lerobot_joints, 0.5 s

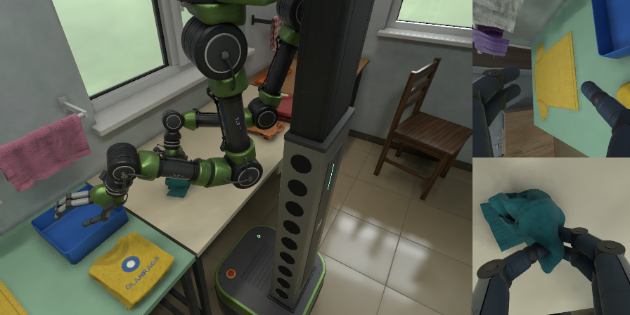R joints -50 12 90 21 -89 123, 370 137 226, 9 -26 -96, 32 -91 28, 1, tips 0 -8 141, 12 11 145, -12 10 145. L joints 58 -15 134 10 -96 2, 333 562 387, 57 69 -44, -14 -45 -88, 70, tips 0 44 146, 12 -44 147, -12 -43 147. Torso joints 658. Base. Camera -326 715 979, 46 -64 -62, -82 -57 -3
{"right_j1.pos": -50.3, "right_j2.pos": 11.8, "right_j3.pos": 90.1, "right_j4.pos": 20.5, "right_j5.pos": -89.1, "right_j6.pos": 122.6, "right_grip.pos": 1, "right_thumb_x.pos": 0.0, "right_thumb_y.pos": -7.8, "right_thumb_z.pos": 141.4, "right_index_x.pos": 11.5, "right_index_y.pos": 11.1, "right_index_z.pos": 145.4, "right_middle_x.pos": -11.5, "right_middle_y.pos": 10.1, "right_middle_z.pos": 145.1, "left_j1.pos": 58.3, "left_j2.pos": -15.3, "left_j3.pos": 134.5, "left_j4.pos": 9.9, "left_j5.pos": -95.8, "left_j6.pos": 1.6, "left_grip.pos": 56, "left_thumb_x.pos": 0.0, "left_thumb_y.pos": 44.1, "left_thumb_z.pos": 145.7, "left_index_x.pos": 11.5, "left_index_y.pos": -43.5, "left_index_z.pos": 146.8, "left_middle_x.pos": -11.5, "left_middle_y.pos": -43.3, "left_middle_z.pos": 146.6, "t1.pos": 657.5, "forward.pos": 0.0, "left.pos": 0.0, "turn_left.pos": 0.0}

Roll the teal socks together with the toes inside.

{"right_j1.pos": -59.7, "right_j2.pos": 20.7, "right_j3.pos": 75.3, "right_j4.pos": 5.8, "right_j5.pos": -90.9, "right_j6.pos": 130.4, "right_grip.pos": 0, "right_thumb_x.pos": 0.0, "right_thumb_y.pos": 9.6, "right_thumb_z.pos": 132.0, "right_index_x.pos": 11.5, "right_index_y.pos": -6.9, "right_index_z.pos": 137.0, "right_middle_x.pos": -11.5, "right_middle_y.pos": -5.8, "right_middle_z.pos": 137.7, "left_j1.pos": 58.3, "left_j2.pos": -15.3, "left_j3.pos": 134.5, "left_j4.pos": 9.9, "left_j5.pos": -95.8, "left_j6.pos": 1.6, "left_grip.pos": 56, "left_thumb_x.pos": 0.0, "left_thumb_y.pos": 43.9, "left_thumb_z.pos": 145.3, "left_index_x.pos": 11.5, "left_index_y.pos": -43.8, "left_index_z.pos": 146.7, "left_middle_x.pos": -11.5, "left_middle_y.pos": -43.7, "left_middle_z.pos": 146.6, "t1.pos": 657.5, "forward.pos": 0.0, "left.pos": 0.0, "turn_left.pos": 0.0}
